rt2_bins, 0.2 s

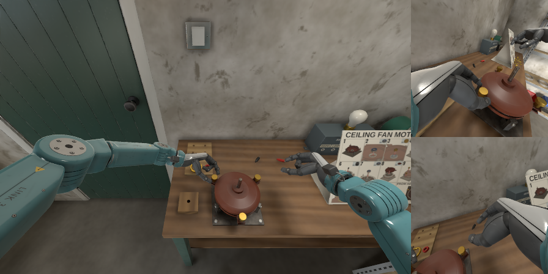R 461 -276 202, 43 63 -65, 82 -57 0, 20, tips 15 22 124, 15 72 125, 6 44 74. L 484 -31 99, -53 -63 -57, -76 65 0, 21, tips 15 -22 124, 15 -72 125, 6 -44 73. Base. Head 0 43. Camera 137 0 631, 73 0 -68, 0 -100 0

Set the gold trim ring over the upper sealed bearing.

0 128 128 128 128 128 128 200 128 128 128 128 128 128 128 128 128 131 132 141 128 128 128 201 128 128 128 128 128 128 128 128 129 128 128 128 128 128
